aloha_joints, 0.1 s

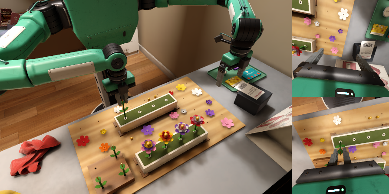R joints 89 36 -93 117 -92 87 -99, 484 -106 167, -1 0 -100, -1 100 0, 17. L joints 94 50 -93 92 92 -90 42, 634 316 206, 0 0 -100, 0 100 0, 110. Torso joints 641. Base. Camera 1005 -261 709, -64 32 -70, 49 87 -5
[1.637, 0.880, -1.625, 1.607, 1.611, -1.565, 0.727, 1.00, 1.559, 0.625, -1.623, 2.044, -1.603, 1.526, -1.730, 0.16, 0.641, 0.000, 0.000, 0.000]

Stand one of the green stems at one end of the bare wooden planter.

[1.635, 0.880, -1.626, 1.607, 1.610, -1.563, 0.727, 1.00, 1.542, 0.625, -1.647, 2.041, -1.631, 1.501, -1.730, 0.13, 0.643, 0.000, 0.000, 0.000]
